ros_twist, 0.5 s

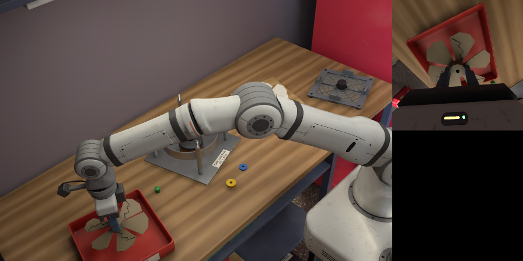R 468 581 98, 0 0 -100, 89 -45 0, 35. Camera -188 773 941, 60 -44 -66, -66 -75 -9

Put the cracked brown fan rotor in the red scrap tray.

twist: {linear: {x: 0.000, y: 0.001, z: -0.091}, angular: {x: 0.00, y: 0.00, z: 0.00}}
gripper: {position: 0.024}
